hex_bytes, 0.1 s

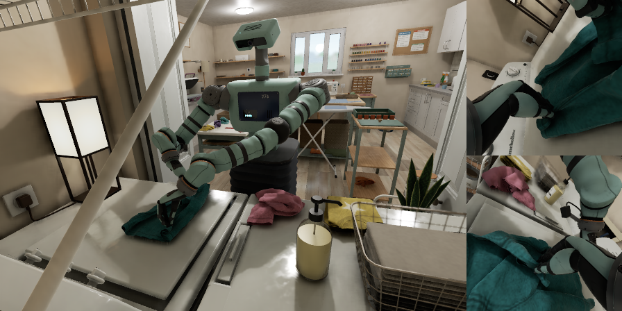R -207 402 743, 0 100 0, 56 0 -83, 0, tips 13 34 106, 18 43 106, 2 38 105. L -223 425 579, -12 96 -27, 99 12 1, 0, tips 14 -34 106, 19 -44 106, 4 -40 105. Base. Camera 470, -2 35 94, 100 6 0

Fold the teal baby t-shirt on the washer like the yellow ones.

8007EC7F97FE80382DFFF800800800800800800800800800800800800800800800FF8800800800800800800800800800800800800
